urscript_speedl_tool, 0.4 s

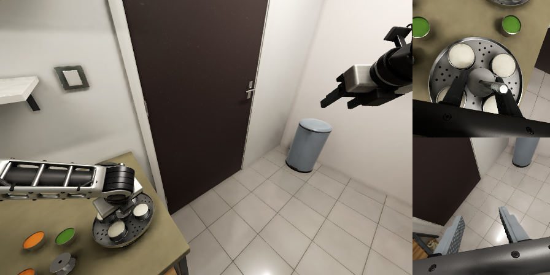R 353 136 393, 8 70 70, 99 0 -12, 57. L -275 444 303, -39 87 32, 63 0 77, 43. Base. Camera 542, 0 53 85, 100 0 0

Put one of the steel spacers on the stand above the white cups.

speedl(in_tool([0.000, 0.000, 0.000, 0.00, 0.00, 0.00]), a=5) # right
rq_move(123) # right
speedl(in_tool([-0.015, 0.002, 0.026, -0.01, 0.00, 0.02]), a=5) # left
rq_move(121) # left
set_base([0.000, 0.000, 0.000])
